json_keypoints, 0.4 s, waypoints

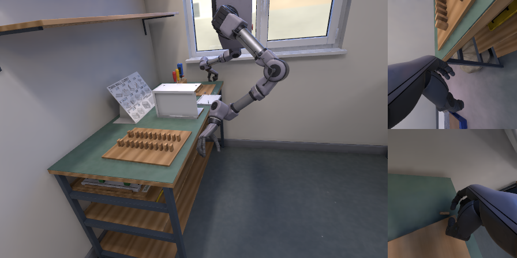R 250 -642 834, 7 9 -99, -77 -63 -11, 9, tips 15 30 108, 22 63 110, 5 44 74, -11 40 66, -27 37 60. L 108 501 816, -31 47 -83, -88 -48 6, 65, tips 15 -6 124, 24 -87 125, 5 -87 125, -14 -86 122, -36 -87 109. Base. Camera -60 1355 1417, 24 -85 -47, -97 -21 -11
{"right": {"points": [242.1, -652.7, 953.6, 261.2, -632.8, 836.0, 239.1, -650.7, 832.8], "thumb": [15.2, 29.6, 108.0], "index": [22.3, 62.9, 109.6], "middle": [5.0, 43.6, 74.1], "ring": [-11.3, 40.0, 65.8], "little": [-27.0, 37.5, 59.6]}, "left": {"points": [145.7, 445.6, 915.3, 70.7, 481.1, 818.7, 145.5, 521.8, 813.2], "thumb": [14.8, -6.5, 124.1], "index": [24.1, -86.9, 125.3], "middle": [5.0, -86.7, 125.4], "ring": [-14.3, -86.4, 122.2], "little": [-36.5, -87.1, 109.5]}, "base": [0.0, 0.0, 0.000]}

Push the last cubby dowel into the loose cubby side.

{"right": {"points": [241.9, -654.6, 951.2, 261.4, -634.5, 833.6, 239.1, -652.4, 830.4], "index": [22.2, 63.0, 109.5], "middle": [5.0, 43.6, 74.2], "ring": [-11.5, 40.0, 65.0], "little": [-27.0, 37.5, 59.7]}, "left": {"points": [145.7, 445.7, 915.4, 70.8, 481.2, 818.7, 145.6, 521.9, 813.4], "thumb": [14.9, -6.6, 124.2], "index": [24.1, -87.1, 125.3], "middle": [5.0, -86.6, 125.3], "ring": [-14.4, -86.6, 122.4], "little": [-37.0, -87.2, 108.9]}, "base": [-0.2, 0.0, 0.000]}
